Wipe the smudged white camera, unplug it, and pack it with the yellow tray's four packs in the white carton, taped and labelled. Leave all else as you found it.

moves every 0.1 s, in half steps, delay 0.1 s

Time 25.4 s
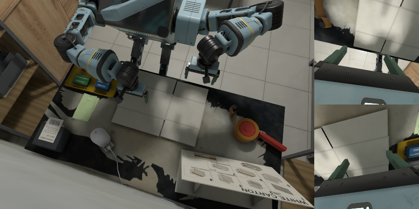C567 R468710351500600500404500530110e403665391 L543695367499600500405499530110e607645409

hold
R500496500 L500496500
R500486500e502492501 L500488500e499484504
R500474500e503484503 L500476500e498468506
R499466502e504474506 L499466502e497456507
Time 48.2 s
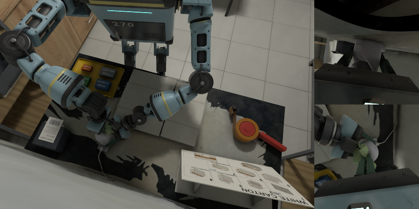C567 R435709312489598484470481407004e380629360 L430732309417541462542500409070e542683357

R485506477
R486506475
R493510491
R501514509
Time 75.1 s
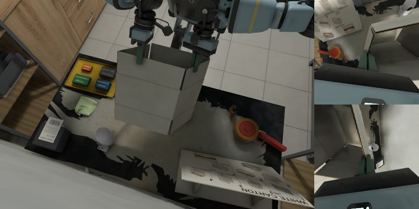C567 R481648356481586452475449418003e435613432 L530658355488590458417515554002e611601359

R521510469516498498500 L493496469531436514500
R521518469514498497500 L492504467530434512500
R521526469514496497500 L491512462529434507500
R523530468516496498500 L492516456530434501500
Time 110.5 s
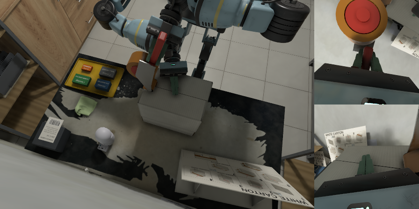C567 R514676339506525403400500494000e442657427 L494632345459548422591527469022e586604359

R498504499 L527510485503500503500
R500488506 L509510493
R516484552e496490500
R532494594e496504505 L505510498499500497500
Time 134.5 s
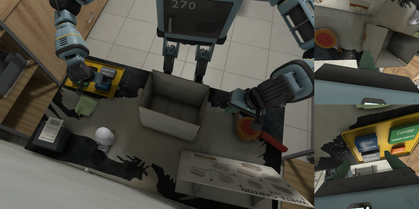C567 R422718382511592538404500529101e400644433 L561671318469594511411467530000e639639354

Re494472489 L500500500
Re494474489
Re496474490
R499502502e496476490
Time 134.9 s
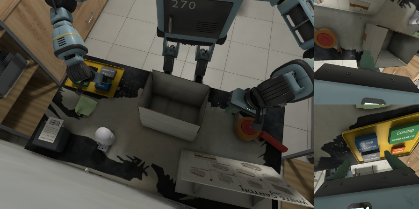C567 R422717382511592537404500529101e399637431 L560671318469594511411467530000e639638354

Re496474490
Re496478488 L500502500500502500500
Re498476488
Re499476487
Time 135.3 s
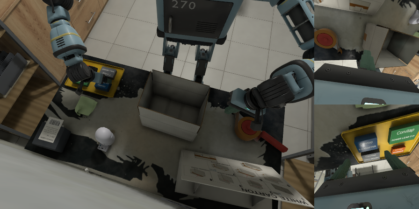C567 R422718382511592538404500529101e398631428 L560671318469594511411467531000e639638354

Re500476485
Re500476485
Re500474485
Re501476486
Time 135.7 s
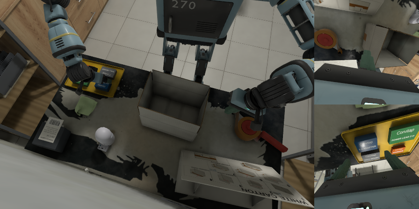C567 R422718382511592537404500529101e398625424 L560671318469594511411467531000e639638354

Re502476484
R498498499e503472482
Re504474480
Re506472481
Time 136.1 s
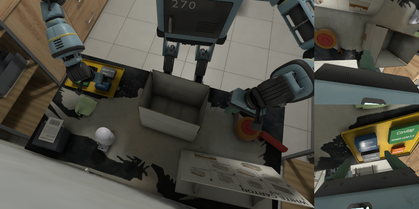C567 R422718382511592537404500528101e398621421 L560671318469594511411467531000e639638354

Re507472477
R500500500e508470475
Re509474478
hold
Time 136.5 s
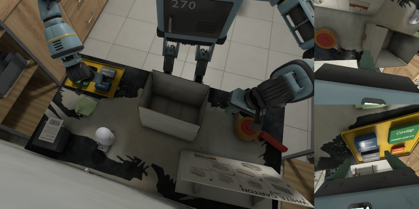C567 R422718382511592537404500528101e400615416 L560671318469594511411467531000e639639354

hold
hold
L500500500
hold
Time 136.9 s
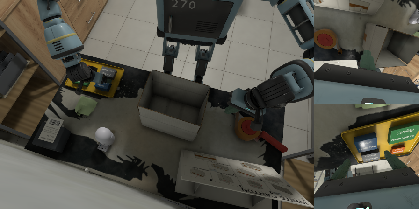C567 R422718382511592537404500528101e400613415 L560671318469594511411467531000e639638354

R499506502
R498530506e501522498
R497552507500502500500e501542498
R497558507e503548499
R498552506e504542500
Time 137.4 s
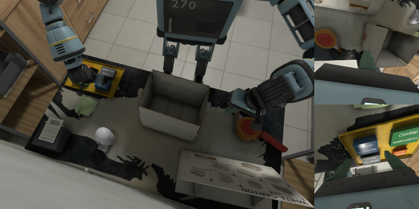C567 R421726383512592538404500529101e401621414 L561671318469594511411467531000e639638354

R499540502499500502500e504534500
R499530502e504528501
R500516500e501516503
hold
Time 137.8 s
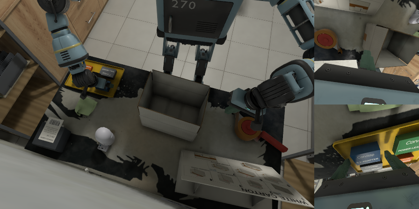C567 R421733384511592538404499529101e402626414 L561671318469594511411467531000e639638354

hold
R500498500500500500460
R500500500500500500460
R500500500500500500460
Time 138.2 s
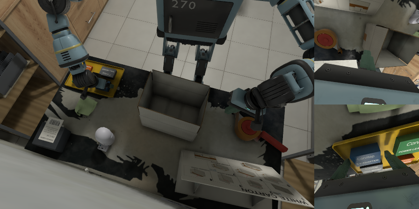C567 R421734384511592538404499529101e402627414 L561671318469594511411467531000e639638354

hold
hold
R500500500500500500460
R500500500500500500460
